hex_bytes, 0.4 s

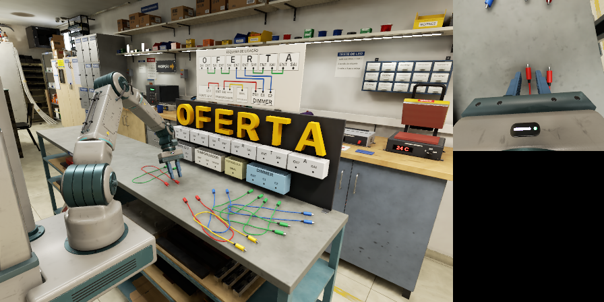R -231 465 1102, 29 90 -34, -77 0 -64, 30. Base. Camera 1363, 1 29 96, 100 -2 0

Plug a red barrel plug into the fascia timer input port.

7DB7FF9037F780680CCFD800800800
